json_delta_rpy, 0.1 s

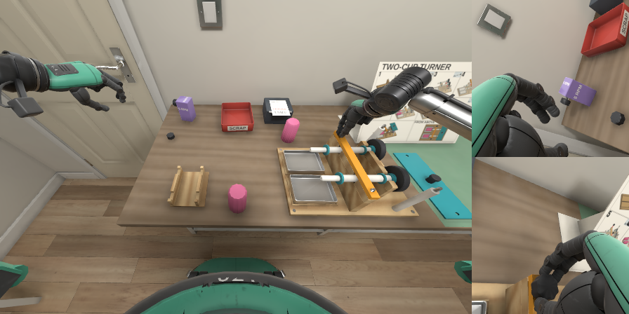R 518 -357 140, 1 0 -100, 88 -47 0, 24, tips 14 27 124, 24 65 126, 6 66 125, -10 43 56, -22 42 51. L 520 349 242, 41 7 -91, -68 69 -25, 32, tips 15 -23 124, 23 -70 125, 6 -70 125, -10 -40 66, -22 -39 59. Base. Head 0 46. Camera 123 0 493, 62 0 -78, 0 -100 0

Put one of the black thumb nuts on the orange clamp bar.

{"right": {"rotation": {"roll": -0.4, "pitch": -0.2, "yaw": -0.6}, "grip": 0.11, "thumb": {"thumb_x": -1.0, "thumb_y": -7.1, "thumb_z": 2.0}, "index": {"index_x": 1.0, "index_y": 4.9, "index_z": 1.0}, "middle": {"middle_x": 0.0, "middle_y": 3.9, "middle_z": 1.0}}}
